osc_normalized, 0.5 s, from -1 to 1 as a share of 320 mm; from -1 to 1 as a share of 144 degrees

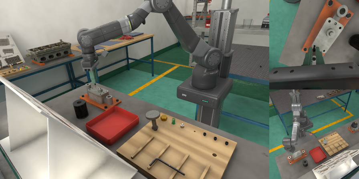R 576 -393 98, -1 0 -100, 84 54 -1, 9. Base. Camera 1056 330 465, -65 -60 -46, -65 76 -7

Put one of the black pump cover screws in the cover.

[0.001, 0.006, -0.004, 0.000, 0.000, 0.000, 1.00, 0.000, 0.000, 0.000]
